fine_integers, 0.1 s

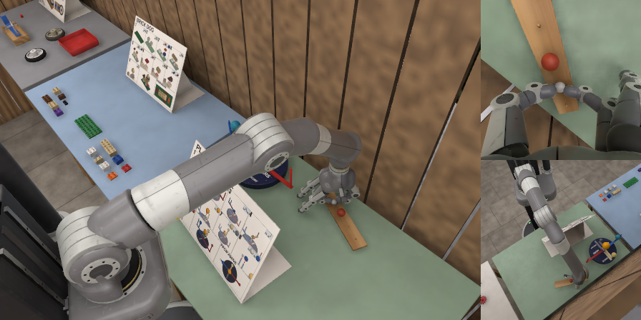R 716 192 781, -1 0 -100, -94 34 1, 11, tips 0 -19 158, 30 110 168, 0 14 160, -30 109 169. Base. Camera 267 -456 1881, 15 65 -75, 94 -32 -9
71644,19218,78077,18069,-25660,-96,1057,0,-1938,15756,3034,11004,16832,0,1449,15975,-3034,10918,16872,0,0,0

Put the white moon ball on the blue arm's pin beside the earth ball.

71649,19228,78656,18059,-25674,-85,0,0,-1637,15657,3034,10433,17168,0,1088,15826,-3034,10238,17260,-1,4,0
